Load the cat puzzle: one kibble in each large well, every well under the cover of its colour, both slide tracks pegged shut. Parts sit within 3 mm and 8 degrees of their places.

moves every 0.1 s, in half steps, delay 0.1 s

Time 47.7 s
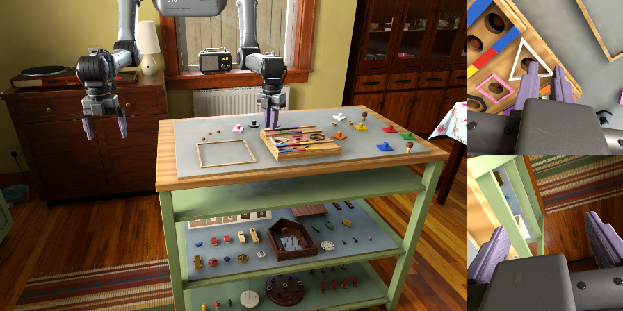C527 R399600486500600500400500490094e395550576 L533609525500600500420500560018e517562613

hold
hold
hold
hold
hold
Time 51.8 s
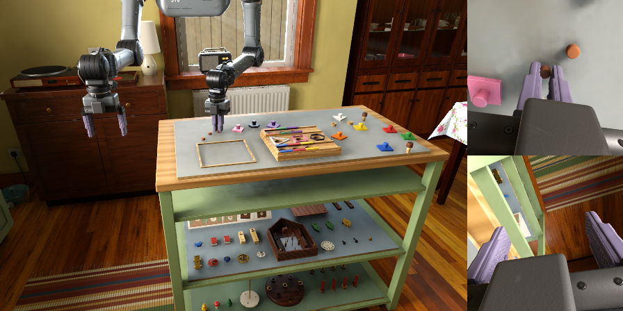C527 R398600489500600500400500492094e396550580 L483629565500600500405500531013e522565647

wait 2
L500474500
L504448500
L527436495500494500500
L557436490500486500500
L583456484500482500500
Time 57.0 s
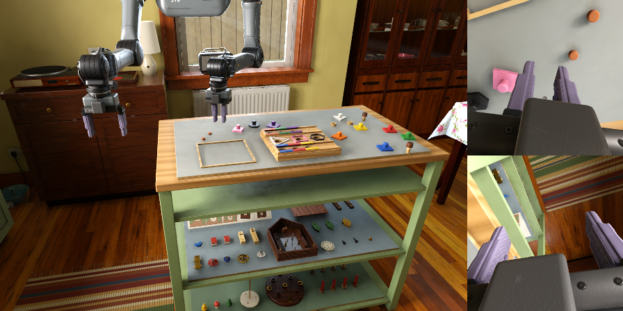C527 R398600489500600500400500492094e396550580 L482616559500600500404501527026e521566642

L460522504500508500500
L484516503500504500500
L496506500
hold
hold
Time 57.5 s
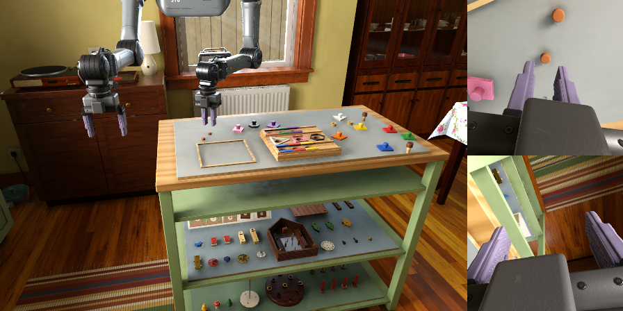C527 R398600489500600500400500492094e396550580 L474619560500600500405500531026e519566638

L500514500
L500528500
L500534500
L500534500
L500528500
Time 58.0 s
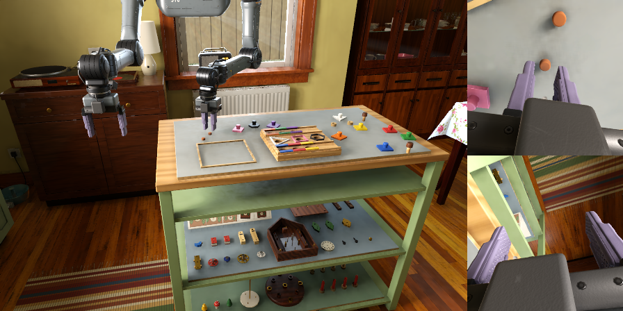C527 R398600489500600500400500492094e396550580 L474625560500600500405500531026e518566639

L501518498
L501508498
L500502500
hold
L500500500500500500486
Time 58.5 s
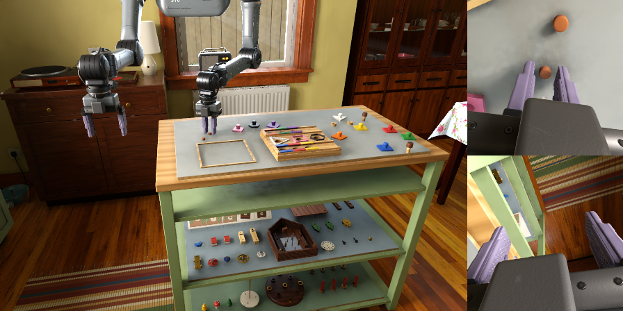C527 R398600489500600500400500492094e396550580 L474629560500600500405500531026e518566638

hold
hold
hold
hold
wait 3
L500476500
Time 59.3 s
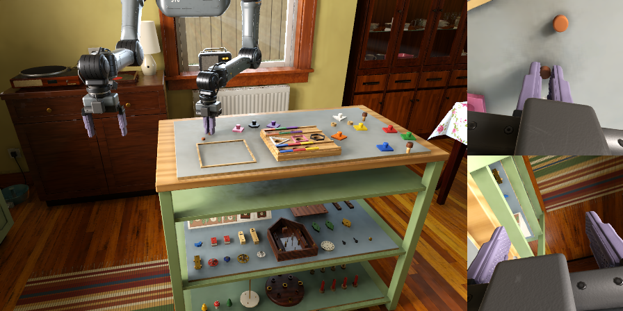C527 R398600489500600500400500492094e396550580 L474629560500600500405500531014e518566638

L506452500500496500500
L529438496500490500500
L557436491500484500500
L580454487500482500500
L593478486500482500500
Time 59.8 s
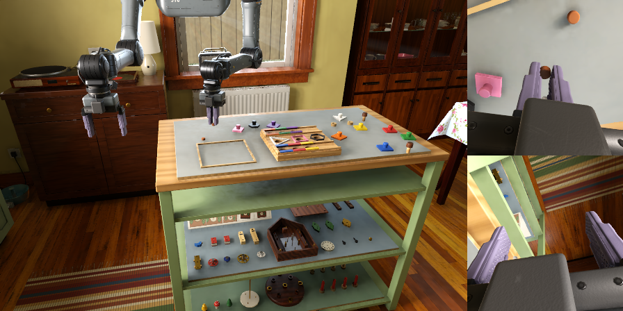C527 R398600489500600500400500492094e396550580 L480616559500600500403500525014e520566640

L599492486500482500500
L602498485500482500500
L600500484501482498500
L600500484501482498500
L602500485500480500500
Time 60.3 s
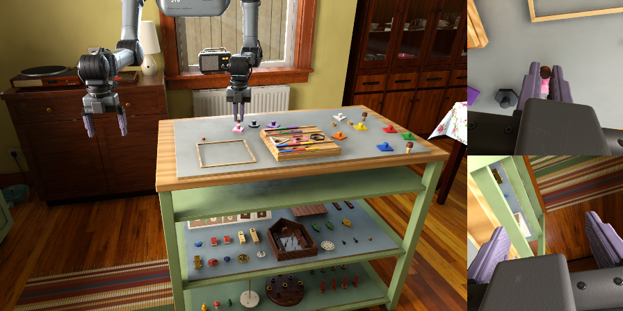C527 R398600489500600500400500492094e396550580 L507613555499600500400499508014e519565644

L600500484500480500500
L600500484499482497500
L600502484499482497500
L597508485501482498500
L587516486500484500500
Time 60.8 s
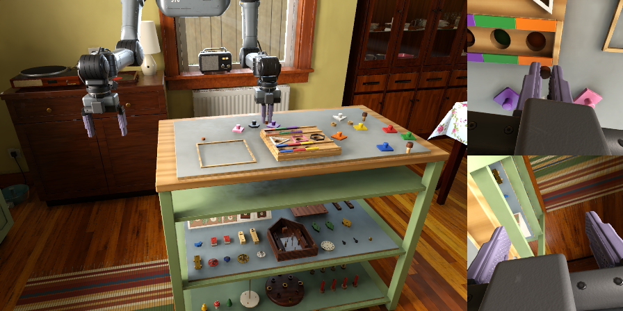C527 R398600489500600500400500492094e396550580 L535613551500600500401500490014e518566639

L559522490500488500500
L529526496
L509518499501498498500
L503506499
hold
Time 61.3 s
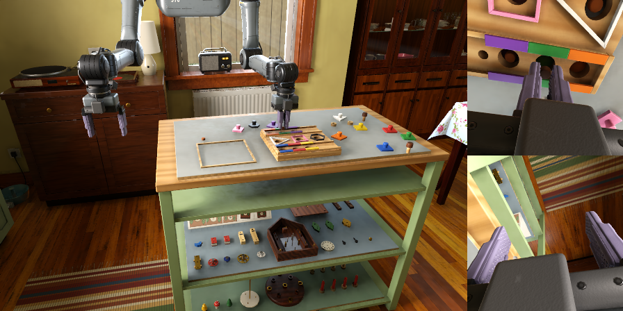C527 R398600489500600500400500492094e396550580 L549619548500600500402500481014e520566634

hold
L497512501
L497524501
L499524502
L500518500498500499504
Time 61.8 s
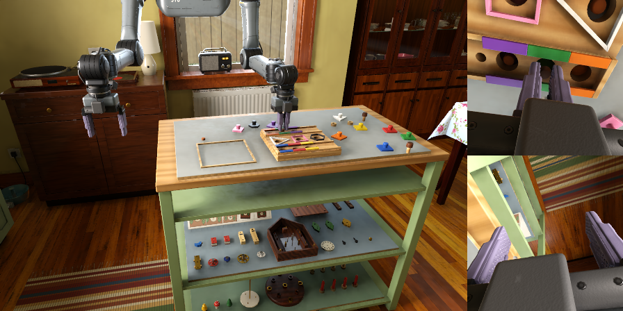C527 R398600489500600500400500492094e396550580 L549621549500600500402500481014e520566634

L500510500
L500504500
hold
hold
hold
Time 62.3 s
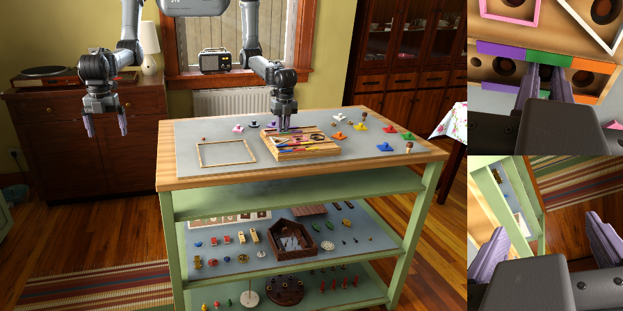C527 R398600489500600500400500492094e396550580 L549624549500600500402500481018e519566634

hold
hold
L496478500
L485456499500502500508
L454456498500504500500
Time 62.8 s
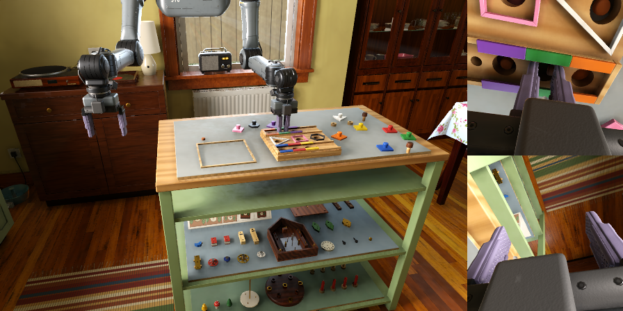C527 R398600489500600500400500492094e396550580 L548622549500600500402500481018e519566635

L422470498502508501500
L402484499502510501500
L399494496500508500500
L399498496500508500500
L401500497499510502500
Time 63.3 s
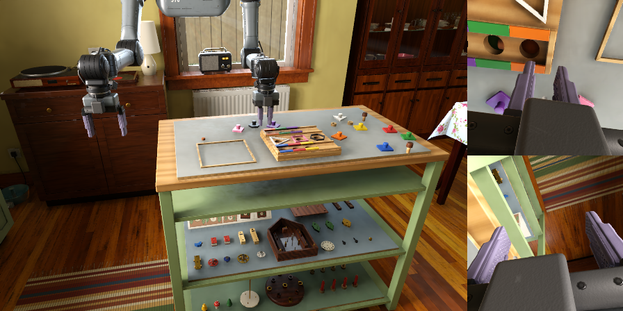C527 R398600489500600500400500492094e396550580 L528615548501600500401501487026e520566638

L399500496499510502500
L399500496499508502500
L399500496500508500500
L399500496500510500500
L399500496501510503500
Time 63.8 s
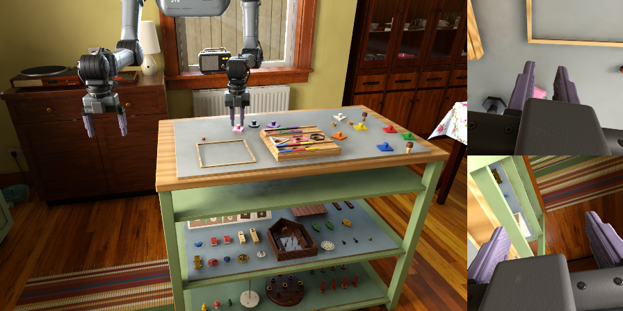C527 R398600489500600500400500492094e396550580 L500615547501600500400501495026e520566635

L399502496501508503500
L401506497500508500500
L411510498500508500500
L436518499499506502500
L464522499499504502500
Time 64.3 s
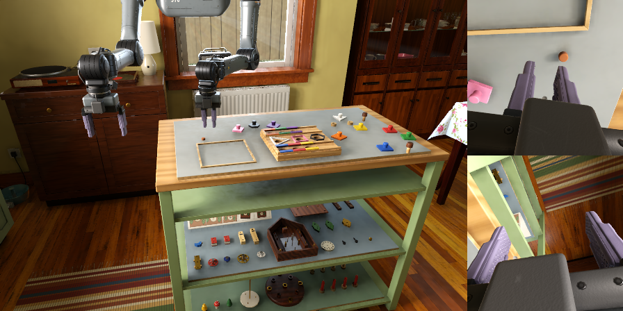C527 R398600489500600500400500492094e396550580 L473616546501600500400501504026e514565627

L487514500
L496504499
hold
hold
L500514500
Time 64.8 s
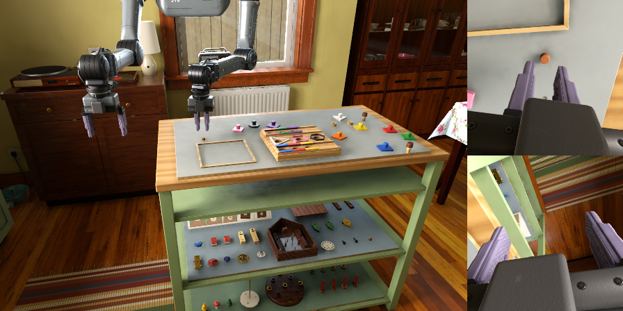C527 R398600489500600500400500492094e396550580 L468619546500600500400500506026e512565625

L500528500
L500536500
L500534500
L500526500
L502518501500502500500
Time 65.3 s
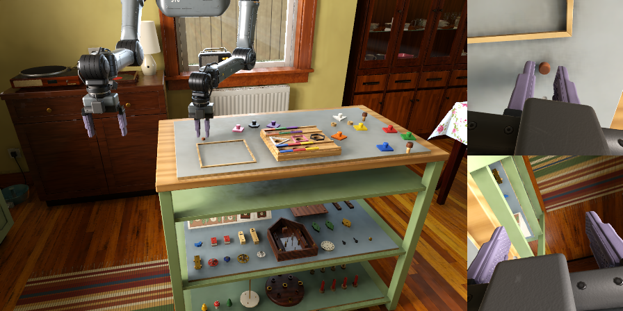C527 R398600489500600500400500492094e396550580 L468627546500600500400500506026e511565626

L502510501
L500504500
hold
L500500500500500500486
hold
hold
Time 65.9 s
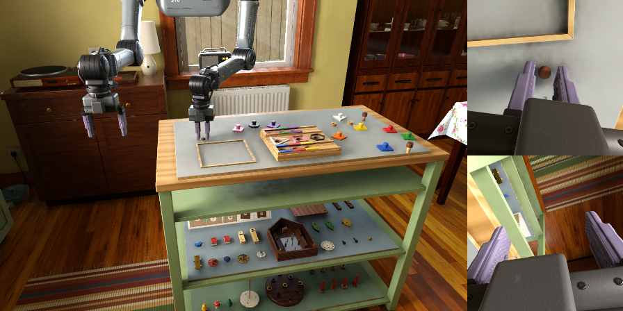C527 R398600489500600500400500492094e396550580 L468629546500600500400500507026e510565626

hold
hold
hold
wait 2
L503474499500498500500
L509448499500496500500
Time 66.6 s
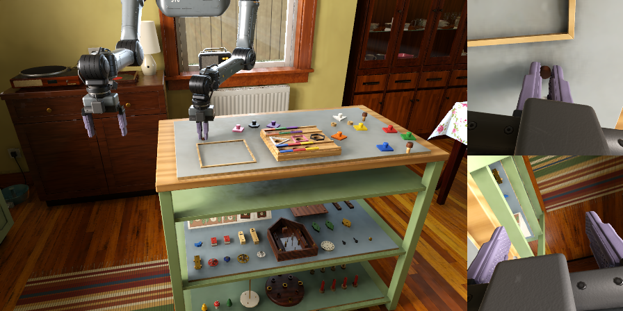C527 R398600489500600500400500492094e396550580 L469628546500600500400500506014e510565626

L534436500500494500500
L562438500500490500500
L587456501500490500500
L600480501500490500500
L604494501501490498500
